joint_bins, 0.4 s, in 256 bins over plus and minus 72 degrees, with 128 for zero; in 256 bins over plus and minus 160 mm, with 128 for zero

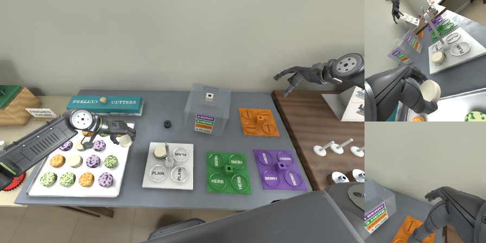R joints 51 91 -63 86 114 -36 9, 501 -508 238, 14 45 -88, 95 -30 0, 81, tips 13 -11 103, 20 89 104, 5 90 105, -8 33 56, -18 33 50. L joints 53 44 -72 88 92 -54 -51, 502 130 80, 1 1 -100, -14 99 1, 47, tips 13 -9 105, 20 -69 106, 5 -68 106, -8 -34 52, -18 -33 47. Torso joints 833. Base. Camera 125 -19 654, 58 -14 -80, -24 -97 0

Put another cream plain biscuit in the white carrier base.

128 128 128 128 128 128 128 255 128 128 128 128 128 128 128 128 128 128 128 128 128 128 128 132 108 120 130 122 123 130 98 128 127 128 128 128 128 128 128 128 127 128 127 128 128 128 129 128 128 128
